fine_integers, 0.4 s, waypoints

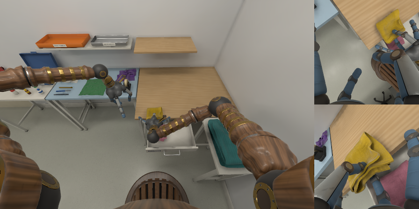R 629 24 804, 83 0 -56, -56 0 -83, 5, tips 0 -13 180, 125 0 172, 1 12 179, -127 0 172. L 662 245 988, 4 -26 -97, 19 -95 26, 50, tips 0 35 179, 146 0 157, -1 -35 179, -146 0 157. Base. Head 0 52. Camera 113 2 1658, 61 0 -79, 0 -100 0
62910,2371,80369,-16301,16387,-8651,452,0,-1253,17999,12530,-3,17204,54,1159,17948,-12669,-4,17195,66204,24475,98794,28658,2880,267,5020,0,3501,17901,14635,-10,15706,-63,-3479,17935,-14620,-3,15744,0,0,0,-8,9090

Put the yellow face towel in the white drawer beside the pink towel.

62696,2301,81794,-16405,16479,-8561,0,0,1844,15851,11514,-3,17675,47,-2969,14711,-12011,-4,17535,66205,24479,98794,28658,2881,267,5039,0,3498,17905,14659,-10,15676,-68,-3541,17949,-14617,-3,15756,-1,1,0,3,9090
